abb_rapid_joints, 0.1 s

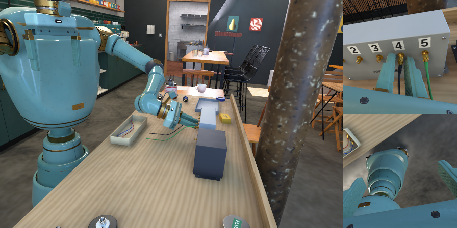R joints 125 53 -92 119 -109 124 -156, 385 -224 1161, 0 0 -100, 0 -100 0, 110. L joints 74 17 -97 81 36 -110 -62, 645 160 920, 82 45 -34, 30 -86 -41, 15. Torso joints 330. Base. Camera 947 -591 1255, -45 82 -35, 87 50 5
T_ROB_R: MoveAbsJ [125.2,53.0,-91.7,118.6,-108.7,124.2,-155.9], vmax, fine, tool0;
T_ROB_R: g_MoveTo 110.0;
T_ROB_L: MoveAbsJ [73.9,17.4,-97.1,80.7,36.1,-109.9,-62.5], vmax, fine, tool0;
T_ROB_L: g_MoveTo 15.5;
Set_torso [330.5];
Set_base [0.0,0.0,0.0];

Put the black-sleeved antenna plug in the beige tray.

T_ROB_L: MoveAbsJ [74.1,10.1,-101.1,70.6,40.8,-119.7,-77.4], vmax, fine, tool0;
Set_base [0.1,-0.1,0.0];
